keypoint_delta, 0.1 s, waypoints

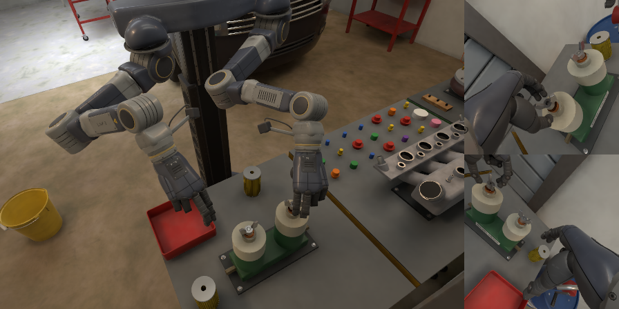R -118 532 366, 0 100 0, 64 0 -77, 96, tips 15 -12 123, 24 105 124, 6 106 125, -10 40 66, -21 39 60. L 130 578 384, -1 99 -12, 8 12 99, 35, tips 15 -21 124, 23 -71 125, 6 -71 125, -10 -40 66, -21 -39 60. Base. Camera 1622, -4 72 70, 100 6 0

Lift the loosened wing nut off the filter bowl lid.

R500499500t500500500i499500500m499500500r500500500l500500500 L494500494501497508500503517t500497500i500503500m500503500r500500500l500500499 B500500500
